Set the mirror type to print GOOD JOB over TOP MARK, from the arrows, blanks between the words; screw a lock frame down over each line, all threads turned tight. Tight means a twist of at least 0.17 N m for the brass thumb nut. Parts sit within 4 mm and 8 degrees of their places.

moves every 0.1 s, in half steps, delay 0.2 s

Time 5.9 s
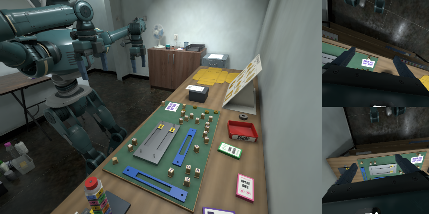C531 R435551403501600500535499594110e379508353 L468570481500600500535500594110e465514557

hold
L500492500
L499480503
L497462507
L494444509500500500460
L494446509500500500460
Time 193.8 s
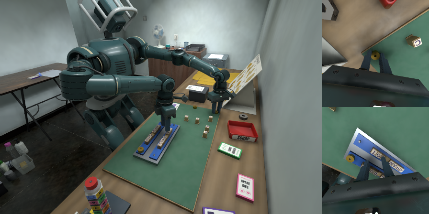C531 R504612391501600500537500407034e438542356 L579624438501600499404501472023e529556494

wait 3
L489488506500498500500
L474476511500496500500
L458462522500494500500
L441454529500492500500
R501500502 L428452536501490502500
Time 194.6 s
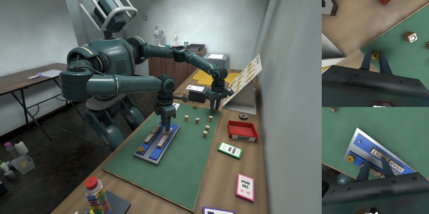C531 R505612391501600500537500407034e438542356 L574620441502600499405501469023e534549504

R507500510 L412464544501488502500
R516500521 L398476551501486502500
R531500542 L391488555502484504500e502462572
R547500563 L385496556500484504500e498470564
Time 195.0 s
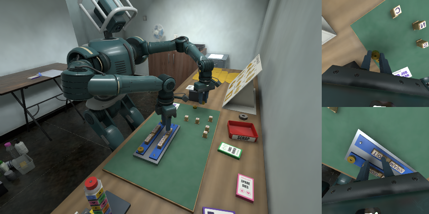C531 R506612393501600500537500407034e441542357 L555612450502600499408502461023e537538522

R562500583500498500500 L383500557501484502500e496476556
R571500596 L383500557501484502500e494480548
R573502600 L385500556502484504500e494482539
R570504599500498500500 L387502555502484504500e493486526
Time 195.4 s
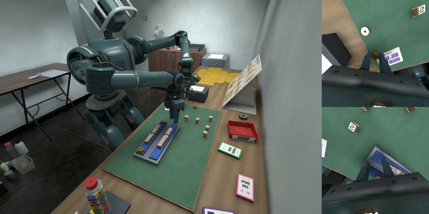C531 R519612410501600500538500407034e458542368 L530611463501600499414501450023e536532535

R573502600499498498500 L397500550501486502500e495486521
R574504601 L414500543501488502500
R573506600 L441502529501492502500
R571504596500498500500 L465502516501496502500
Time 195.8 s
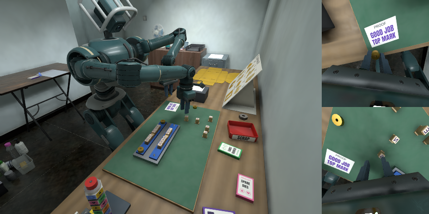C531 R536613432501600500539500408034e476545388 L507611475500600500419500441023e535530540

R564504586 L483500507
R553504571501498497500
R537502548
R523500526 L502500499
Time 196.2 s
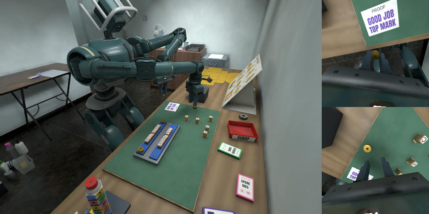C531 R549614451500600500540500408034e486549412 L503611477499600500421500439023e535530540

R512500510
hold
hold
hold
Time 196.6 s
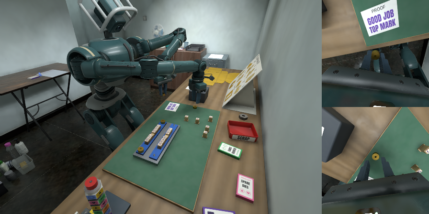C531 R553614455501600500540500408034e487550418 L503611477499600500421500439023e535530540

hold
R499504498
R500510500
R502518499
R500522500
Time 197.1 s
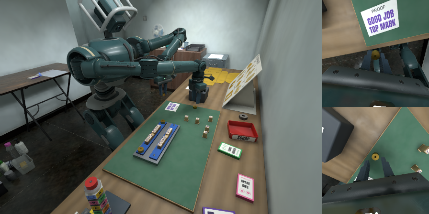C531 R552615455501600500540500408034e487550418 L503611477499600500421500439023e535530540

R500528500500502500500
R500530500
R500528500
R500520500
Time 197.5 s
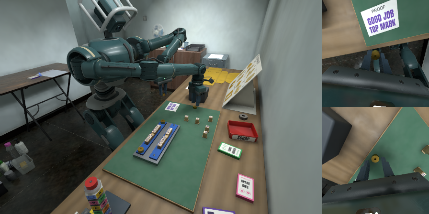C531 R553620455501600500539500408034e487554419 L503611477499600500421500439023e535530540

R500512500
R500506500
R500504500
hold
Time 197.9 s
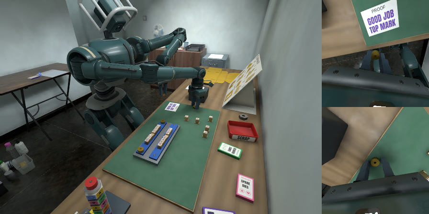C531 R553624455501600500539500408034e487555419 L503611477499600500421500439023e535530540

R500500500
R500498500500500500466
hold
R500500500
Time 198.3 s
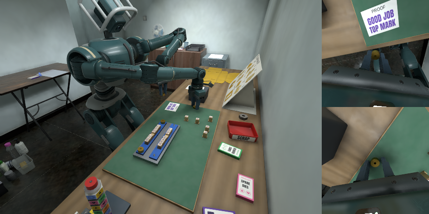C531 R553624455501600500539500408033e487555419 L503611477499600500421500439023e535530540

hold
hold
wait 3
R493490488500490500500
R482476471500478500500
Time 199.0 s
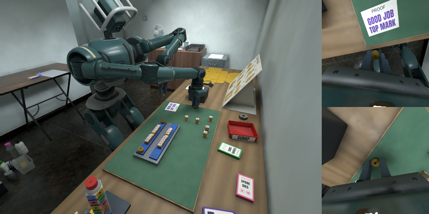C531 R553624455501600500539500408024e487555419 L503611477499600500421500439023e535530540

R468456444500460500500
R455444424500444500500
R442452404500430500500
R437470393499420503500 L501500497500498500500
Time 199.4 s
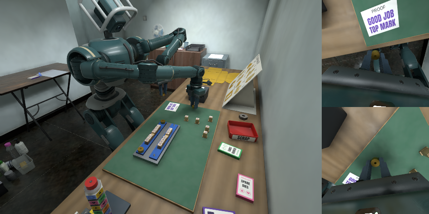C531 R547617446502600500559499419024e483549402 L503611477499600500421500439023e535530540

R433486386499414503500 L502500483500488500500
R433496386499414503500 L505500463500474500500
R431500387499416503500 L510498434502454499500
R432500389499416503500e416496418 L516500406502434499500
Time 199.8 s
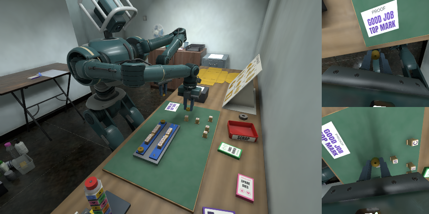C531 R533612423502600500595498468024e469545378 L503611475499600500425500434023e536530536

R433500386501416502500e412492427 L519502386499420498500
R433500386501416502500 L521500373499412498500
R434500388500416500500 L522500371499410498500e476504390
R434500388498414501500 L522502371499408498500e467508391
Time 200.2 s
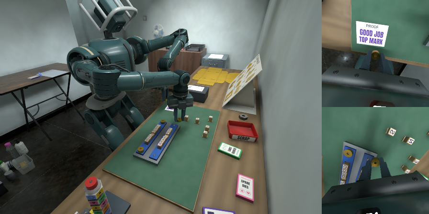C531 R518612398501600500595499531024e449544361 L507611453500600501468501405023e534531514

R432500389498414501500 L522502371499408498500
R434502392501416502500 L523502372499410498500
R442504402501424502500 L520502383498416496500
R451504415500434500500 L518502400498428496500
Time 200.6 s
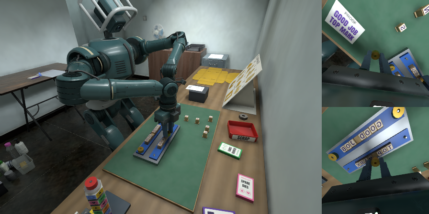C531 R503612373501600500557499582024e428546353 L511612424500600502537502407023e525534490

R464502440498452501500 L515500429499450498500
R479500464498472501500 L509500457497470499500
R492500484500486500500 L506500481497486499500
R498500496
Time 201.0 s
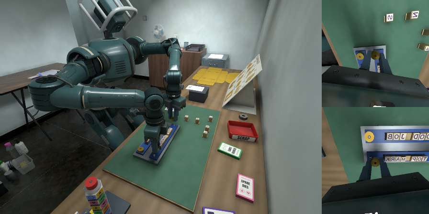C531 R493612357500600500518500598024e418547351 L514612404500600502575501434023e515540476

L503500501500500500500
hold
hold
hold
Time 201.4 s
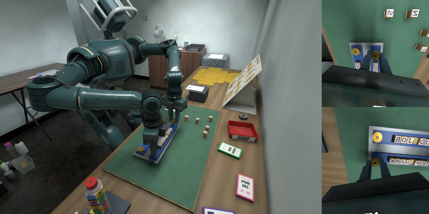C531 R492612356501600500514500599024e417547351 L514612403501600501578500437023e515540476

R500504500 L500506500
R502508499 L500510500
R502512499 L500512500
R500512500 L500512500
R500512500 L500512500
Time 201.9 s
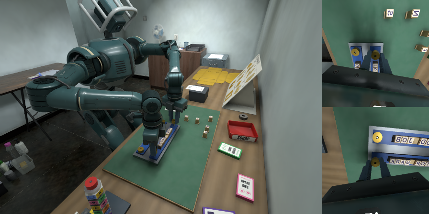C531 R492614355501600500514500599024e418548351 L514614403500600501578500437023e515541476

R500510500 L500510500
R500508500 L500508500
R500510500 L500508500
R500512500e503496501 L502508499
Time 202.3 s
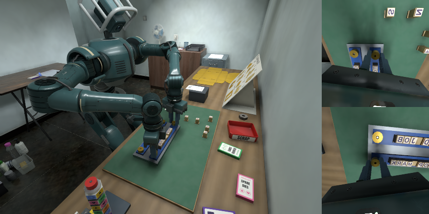C531 R492616356501600500514500599024e418548351 L514616403501600501578500437023e515542475

R500512500 L502506499
R502504499 L500502500
hold
hold
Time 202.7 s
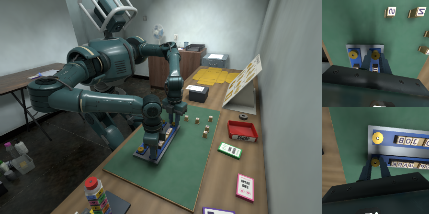C531 R492617356500600500514500599024e418548351 L515617403500600501578500437023e514543475

R502504499499532498500 L500502500502532499500
R502504499499568498500 L500502500502568499500
R502504499500594500500 L500502500501592502500
R502504499498610501500 L500502500501606502500
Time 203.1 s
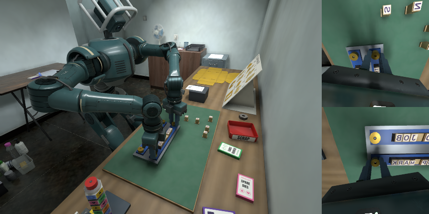C531 R492617356501600500538500593024e418548351 L515617403502600502560500420023e515543475

R502504499498616501500e503498501 L501502502503612501500
R502504499500616500500 L501502502503614501500
R502504499498618501500 L501502502503616501500
R502504499498618501500 L501502502504616503500
